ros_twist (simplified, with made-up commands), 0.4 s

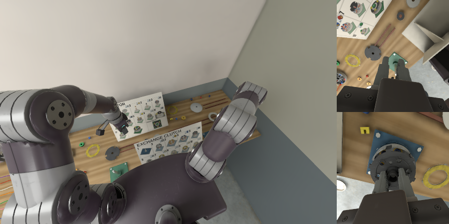R 236 -490 944, -1 -1 -100, 49 -87 1, 25. L 367 105 1159, -1 0 -100, -88 -48 1, 19. Base. Camera 9 -27 1755, 54 -19 -82, -34 -94 0

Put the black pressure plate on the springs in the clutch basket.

right_twist: {linear: {x: 0.001, y: -0.001, z: -0.020}, angular: {x: 0.02, y: 0.00, z: 0.00}}
right_gripper: {position: 0.012}
left_twist: {linear: {x: 0.000, y: 0.000, z: 0.000}, angular: {x: 0.00, y: 0.00, z: 0.00}}
left_gripper: {position: 0.019}
cmd_vel: {linear: {x: 0.000, y: 0.000}, angular: {z: 0.000}}
